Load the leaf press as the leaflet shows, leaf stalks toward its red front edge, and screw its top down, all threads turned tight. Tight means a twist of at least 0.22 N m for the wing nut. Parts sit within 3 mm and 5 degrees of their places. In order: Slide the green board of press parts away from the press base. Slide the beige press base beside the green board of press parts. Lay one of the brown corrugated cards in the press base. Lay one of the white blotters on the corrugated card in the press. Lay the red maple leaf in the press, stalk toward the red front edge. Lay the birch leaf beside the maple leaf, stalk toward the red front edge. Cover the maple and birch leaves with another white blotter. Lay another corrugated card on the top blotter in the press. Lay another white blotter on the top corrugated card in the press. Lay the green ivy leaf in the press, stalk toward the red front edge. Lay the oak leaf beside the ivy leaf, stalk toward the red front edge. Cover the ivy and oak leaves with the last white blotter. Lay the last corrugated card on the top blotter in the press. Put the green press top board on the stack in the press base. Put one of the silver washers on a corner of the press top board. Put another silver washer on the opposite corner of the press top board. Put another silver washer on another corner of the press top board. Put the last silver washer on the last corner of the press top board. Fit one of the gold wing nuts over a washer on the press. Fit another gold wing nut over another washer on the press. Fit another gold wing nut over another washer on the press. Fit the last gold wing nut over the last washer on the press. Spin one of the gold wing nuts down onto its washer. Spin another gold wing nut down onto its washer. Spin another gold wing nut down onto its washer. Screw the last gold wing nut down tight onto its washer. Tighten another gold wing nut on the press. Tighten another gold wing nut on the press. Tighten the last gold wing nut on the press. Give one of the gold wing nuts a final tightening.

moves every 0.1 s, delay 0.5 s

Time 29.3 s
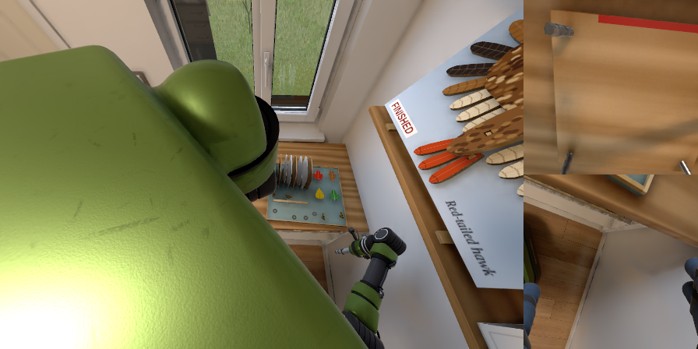C558 R605721287517596523589475537126t500425646i512574647m488574647e555647217 L415717410501600500400501501126t500603627i512402631m488400630e467643332 E564559

hold
hold
hold
L499505499500499502500
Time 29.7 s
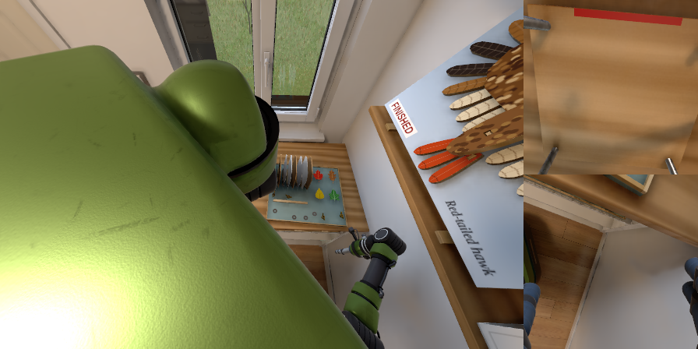C558 R605721287517596523589475537126t500425646i512574647m488574647e555647217 L411717411505600500400505503126t500603627i512402631m488400630e463641335 E564559

L498512499500499503500
L498518499500499504500
L498520499
L499519499
L499516499
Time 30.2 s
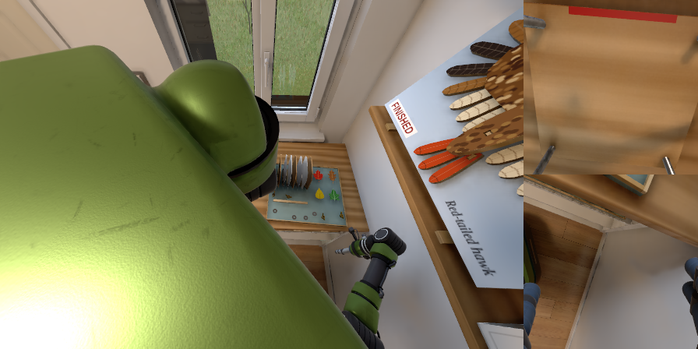C558 R605721287517596523589475537126t500425646i512574647m488574647e555647217 L410717411504600500400504503126t500603627i512402631m488400630e463641335 E564559

L500510499
hold
L500500499
hold
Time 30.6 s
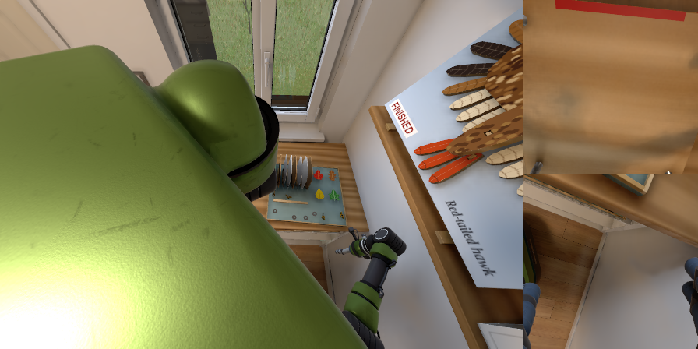C558 R605721287517596523589475537126t500425646i512574647m488574647e555647217 L410724411501600499400501502126t500603627i512402631m488400630e462639337 E564559

hold
L499500499501499501500t500491506i500506503m500506503
Lt500489507
Lt500494504i500506503m500506503
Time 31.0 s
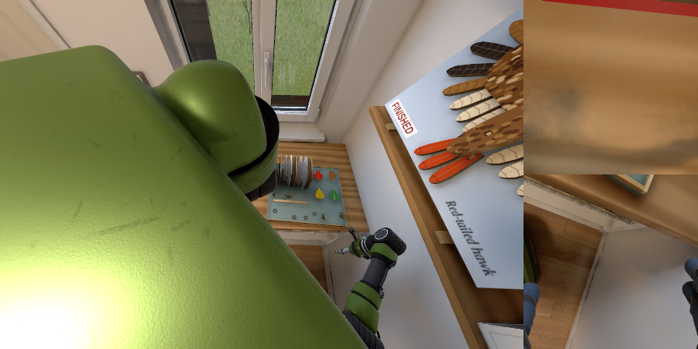C558 R605721287517596523589475537126t500425646i512574647m488574647e555647217 L410727411501600500400501502126t500603627i512402631m488400630e462638338 E564559

Lt500499500i500501500m500501500
Lt500494504i500506504m500505504
Lt500485509i500512507m500511507
Lt500480511i500516509m500516509
Lt500482510
Li500518509
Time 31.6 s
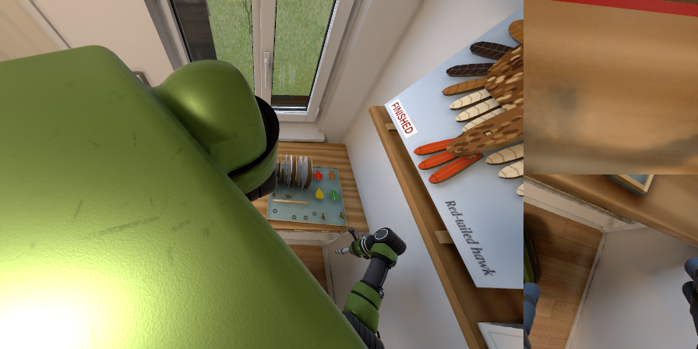C558 R605721287517596523589475537126t500425646i512574647m488574647e555647218 L410727411500600500400500501126t500596632i512406633m488406633e462639338 E564559

Lt500484509i500517509m500515508
L501501498t500486508i500515508m500514507
L504501497t500487508i500514508m500513507
L509501496t500488507i500513507m500512506
L515501494t500488507i500512507m500510506
L523502492500499499500i500509505m500508504
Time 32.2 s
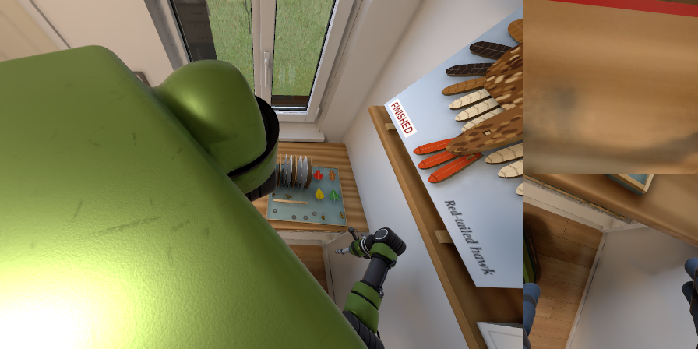C558 R605721287517596523589475537126t500425646i512574647m488574647e555647218 L409726411499600500400499501126t500594633i512407634m488406634e462639338 E564559

L529502490499498499500i500507504m500505503
L533503489
L535502489500498499500i500506504m500504503
L534502489500498499500i500506503
L534503489
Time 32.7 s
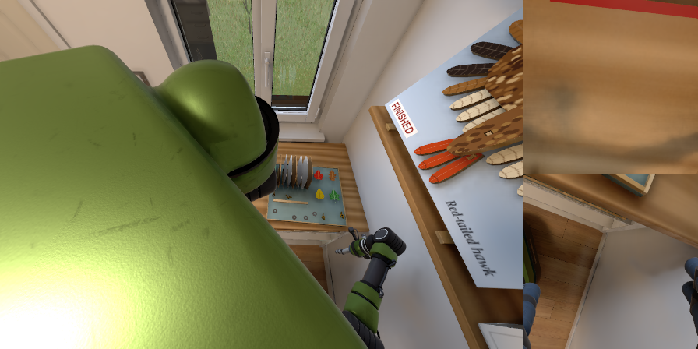C558 R606721287517596523589475537126t500425646i512574647m488574647e555647217 L412726411499600501400499501126t500596632i512410636m488410636e465641335 E564559

L534503489500498499500
L534503489t500489507i500505503m500504502
L535502488499498499500
L534502488
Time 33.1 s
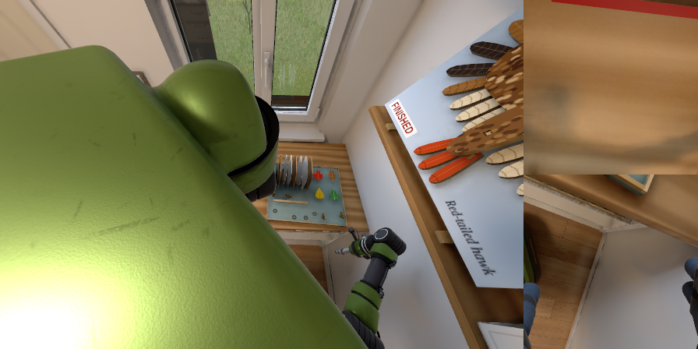C558 R605721287517596523589475537126t500425646i512574647m488574647e555647218 L423726408499600501400499499126t500595632i512409636m488409635e470645330 E564559

L534502487499498498500
L533502487t500487508i500506504
L533502486500498499500
L533502485
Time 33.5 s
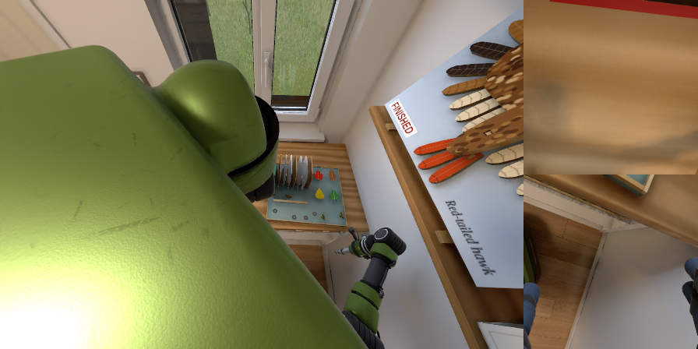C558 R605721287517596523589475537126t500425646i512574647m488574647e555647218 L433726405498600501400498497126t500595632i512409635m488409635e475648325 E564559

L533502484500498499500
L532503484
L532502483
L531502482500498498500
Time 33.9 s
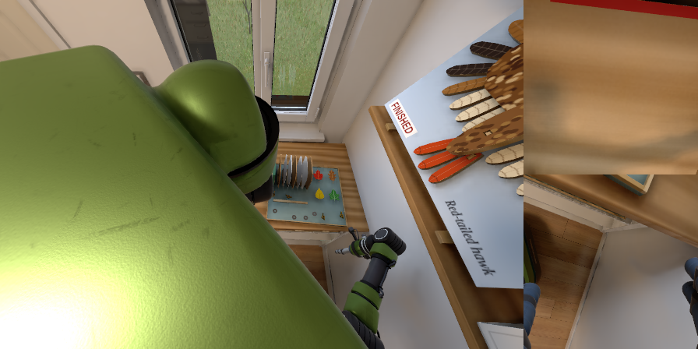C558 R605721287517596523589475537126t500425646i512574647m488574647e555647218 L444726401498600500400499495126t500595632i512409635m488409635e479650319 E564559

L530502480
L529503479
L529503477499499499500
L528502476499498499500t500488507i500505503m500503502
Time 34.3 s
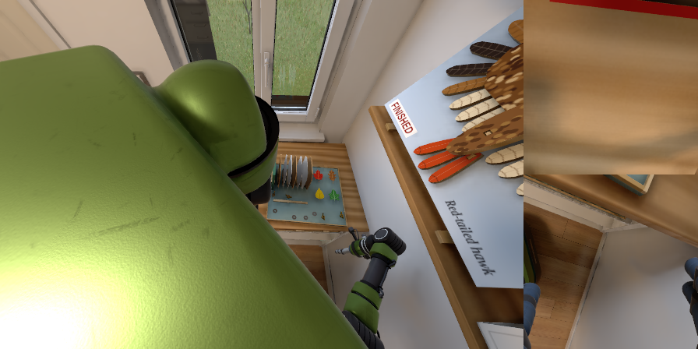C558 R605721287517596523589475537126t500425646i512574647m488574647e555647218 L453726398498600501400498493126t500595632i512409635m488409635e482651314 E564559

L527502475
L526502474
L525503474
L525502473500499498500t500490506i500505503
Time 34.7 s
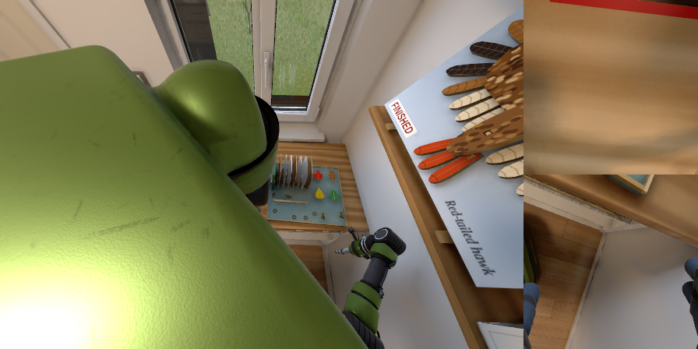C558 R605721287517596523589475537126t500425646i512574647m488574647e555647218 L464726391498600501400498492126t500595632i512409635m488409635e484653307 E564559

L523502474m500503502
L520502476
L516503480499499499500t500489506m500504502
L513503484t500489507i500506503m500504503
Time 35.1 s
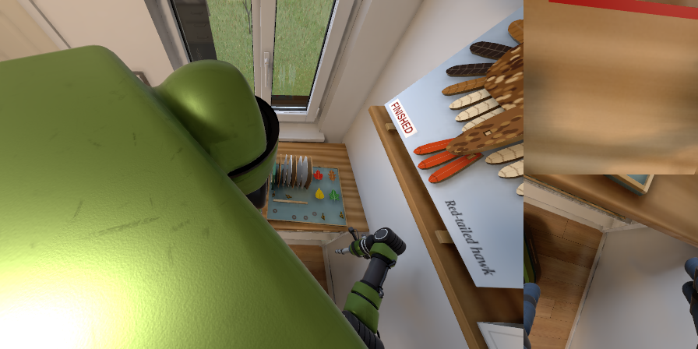C558 R605721287517596523589475537126t500425646i512574647m488574647e555647218 L471726385498600501400498491126t500594632i512408635m488408635e485654300 E564559

L509502488
L506502492500499498500
L503502494
Lt500487508i500506504m500505503
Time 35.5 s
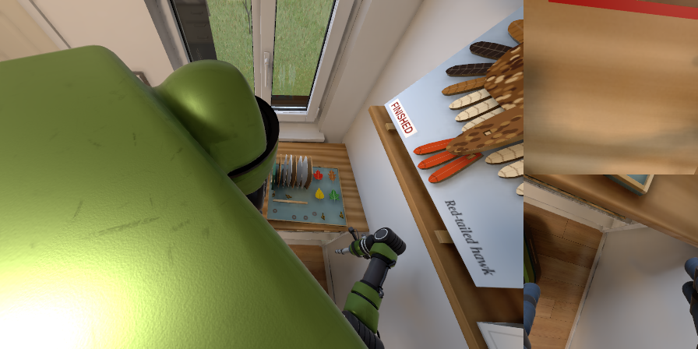C558 R605721287517596523589475537126t500425646i512574647m488574647e555647218 L479726377498600501400498490126t500594633i512408635m488408634e485654294 E564559

Lt500485509i500507504m500506503
Lt500484509
L500499499500500500500
Li500507504
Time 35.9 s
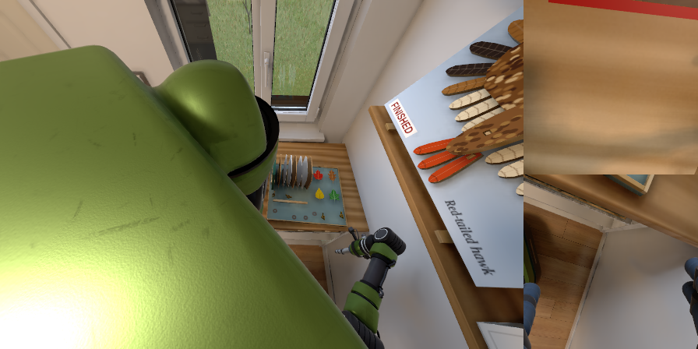C558 R605721287517596523589475537126t500425646i512574647m488574647e555647218 L481726375498600501401499490126t500595632i512409635m488408635e485654293 E564559

hold
Li500508505
L500499499500500500500
hold
hold
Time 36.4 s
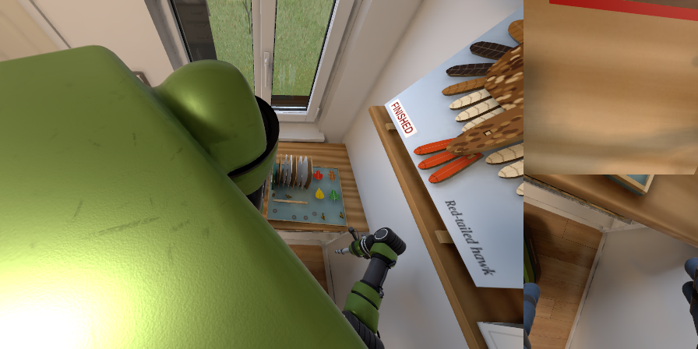C558 R605721287517596523589475537126t500425646i512574647m488574647e555647218 L481726375498600501401498490126t500594633i512409635m488408635e485654293 E564559

L500500499
Lt500487508
Lt500494504i500504502m500503502
Lt500501500i500499500m500499500
Lt500502499i500498499m500498499
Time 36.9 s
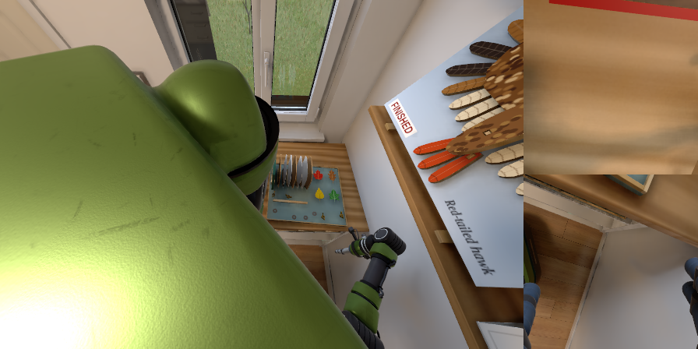C558 R605721287517596523589475537126t500425646i512574647m488574647e555647218 L480726375497600500401497490126t500595633i512407634m488407634e485654293 E564559

Lt500503498i500497498m500497498
Lt500504497i500496497m500495497
Lt500508494i500491494m500491495
Li500492495
Lt500504497m500496497
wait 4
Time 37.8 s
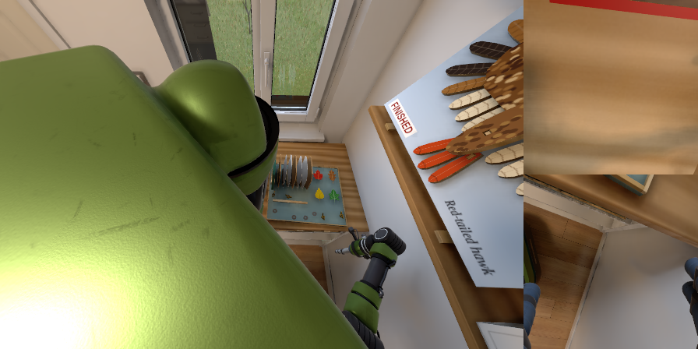C558 R605721287517596523589475537126t500425646i512574647m488574647e555647218 L480726375498600500401498490126t500602628i512401631m488398629e485654293 E564559

L500497498500500499500
L501493496500499498500
L501483495
L501471496
L500459498
L500453499
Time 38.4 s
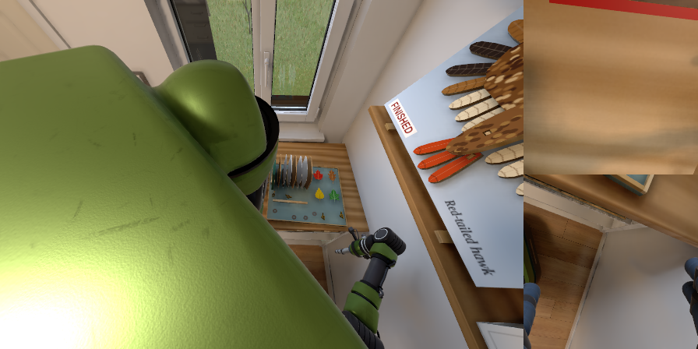C558 R605721287517596523589475537126t500425646i512574647m488574647e555647218 L481725375498600500401498490126t500603627i512398629m488399629e485654293 E564559

L500461499
L500477499
hold
hold
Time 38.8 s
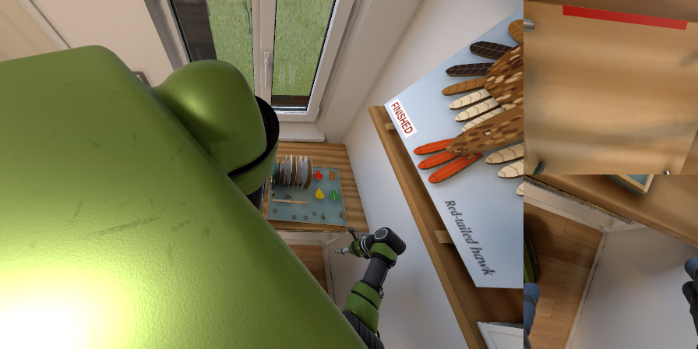C558 R605721287517596523589475537126t500425646i512574647m488574647e555647218 L481718374499600500401499489126t500603627i512398629m488399629e484654291 E564559

L499499499
hold
hold
Lt500496503i500504503m500503503
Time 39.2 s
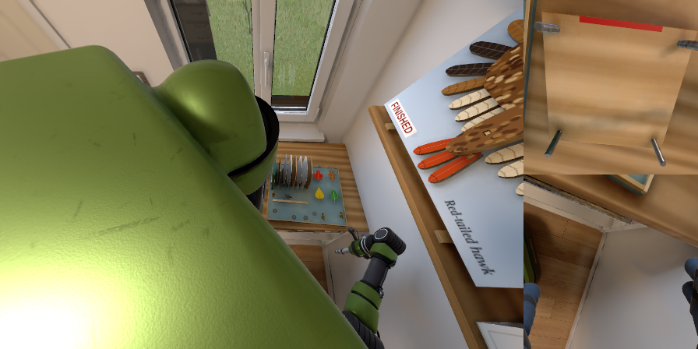C558 R605721287517596523589475537126t500425646i512574647m488574647e555647218 L481708374499600500401499489126t500603627i512398629m488399629e484654291 E564559

Lt500487511i500513510m500513510
L500499499t500478516i500522515m500522515
Lt500477515i500524515m500524515
Lt500483510
Lm500510505
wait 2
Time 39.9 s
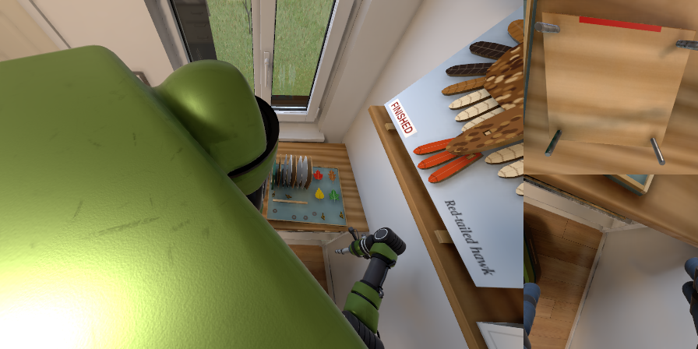C558 R605721287517596523589475537126t500425646i512574647m488574647e555647218 L481708374499600500401499489126t500596633i512405634m488405634e484654291 E564559

R498485501508490499500t500505500i500495500m500495500 L504479513505496492500t500494500i500506500m500506500
R496470504516481497500t500512500i500488500m500488500 L510460526510493485500t500488500i500513500m500512500
R494458505523473496500 L515442535517490479500
R492454506525471495500t500511499i500489499m500489499 L520439534520489477500t500490499i500511499m500510499
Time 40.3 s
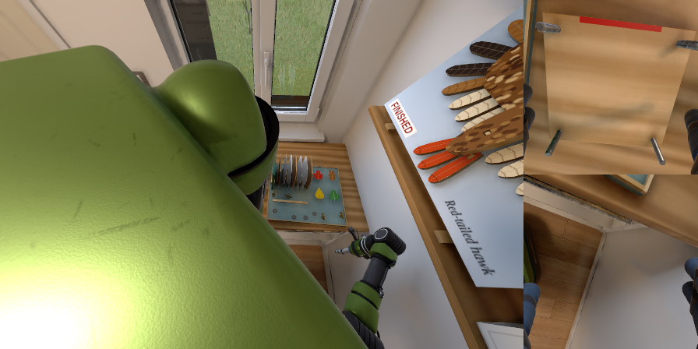C558 R605721287517596523589475537126t500425646i512574647m488574647e555647218 L481708374499600500401499489126t500576646i512425646m488426647e484654291 E564559

R492453505525470495500t500511500i500489500m500489500 L527439531522489477500t500490500i500511500m500511500
R492453505525470494500t500511500i500489500m500489500 L535442527523489477500t500489500i500512500m500511500
R491453504525470493500t500512500i500488500m500488500 L545447523521489478500t500488500i500513500m500512500
R489453503525471492500t500511500i500489500m500489500 L553453518519488478500t500489500i500512500m500511500
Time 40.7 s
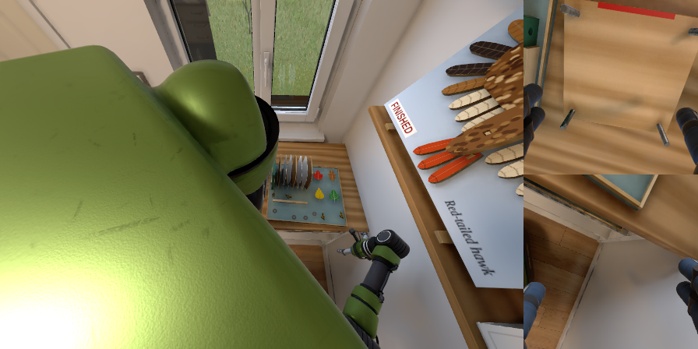C558 R604712289513590542579465550109t500436646i512562647m488562647e551649213 L485696383515598513403517482110t500564646i512438647m488437647e485654294 E564559

R487451502525471491500t500511500i500490500m500490500 L560458513516487479500t500489500i500512500m500511500
R485450501524471490500i500494500m500494500 L563462507513487479500t500489500i500512500m500512500
R482449500524471488500t500502500i500498500m500498500 L567468501510485480500t500489500i500512500m500512500
R480448499523471487500t500507499i500495499m500495499 L570474496507484479500t500488500i500512500m500512500
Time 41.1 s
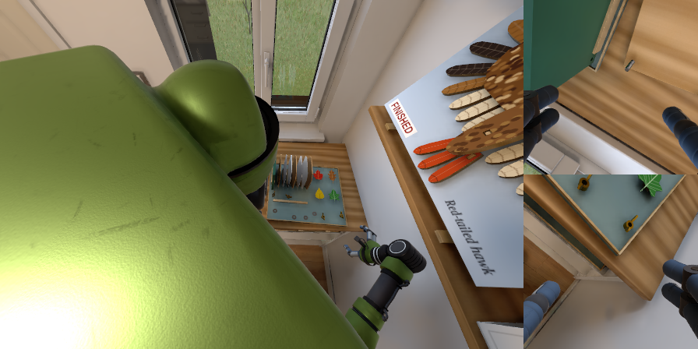C558 R601696292500573568556444560083t500449646i512549647m488549647e548651207 L498676393536585540414546478084t500552646i512451647m488450647e485654295 E564559

R476447497523472486500t500517497i500487498m500487498 L573482491504483479500t500488500i500512500m500512500
R475449496522474486500t500505500i500496500m500496500 L574488487501482479500t500488500i500512500m500512500
R481464496516481489500t500495501i500502501m500502501 L575493483498481478500t500487500i500512500m500512500
R489480498 L575497480496481478500t500487500i500512500m500513500
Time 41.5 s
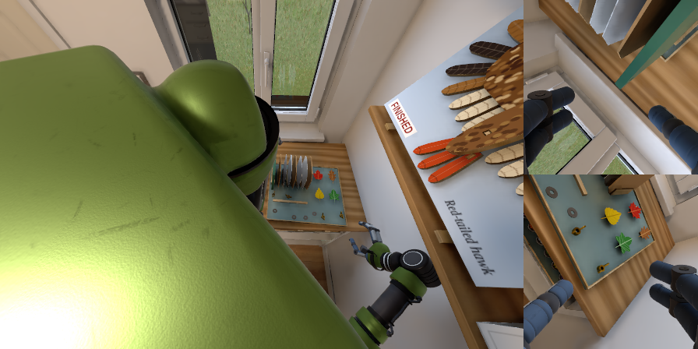C558 R596681293484555582532424557068t500457646i512542647m488542647e545652203 L517665396545570556429566475061t500540646i512463647m488461647e485654295 E564559

L575500478495481478500t500496499i500502499m500503499
Rt500498500i500502500m500502500 L575502477494481479500t500487495i500510497m500511497
L574502476493480478500t500497500i500501500m500502500
L574502476492480478500t500488496i500509498m500510498
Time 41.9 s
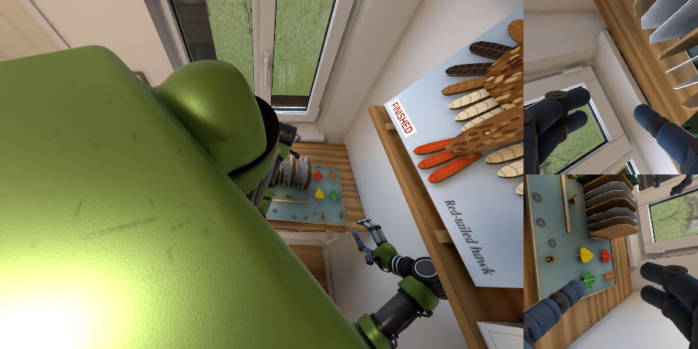C558 R588664293465538586501409541059t500462646i512538647m488538647e543653201 L544659392546556569457582462030t500524646i512478647m488477647e487654295 E564559

L574502475492480478500t500502502i500500501m500500501
L574503475492480478500t500496499i500504499m500504499
L574503473492480478500t500489496i500509497m500509497
L574503473491480477500t500499500i500501500m500501500
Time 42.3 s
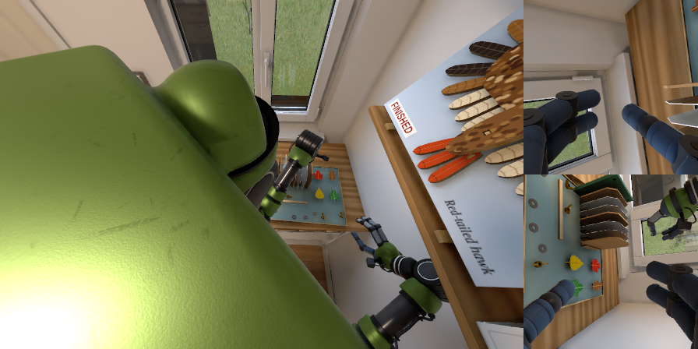C558 R587663293464537586500408540065t500458646i512541647m488541647e543653201 L569660385542550575488586450013t500515644i512485645m488485646e490654298 E564559

L573502472491480476500t500505503i500497502m500497502
L569502473491481477500t500509504
L549501479494487483500
L526501488
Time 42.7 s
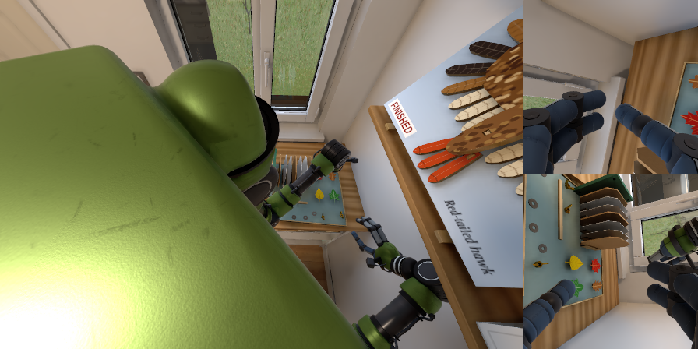C558 R587663293464537586500408540065t500458646i512541647m488541647e543653201 L591660378537548580518581443004t500510643i512489645m488489645e499652301 E564559

L508500496499498497500t500501500m500499500
hold
L499499500
hold
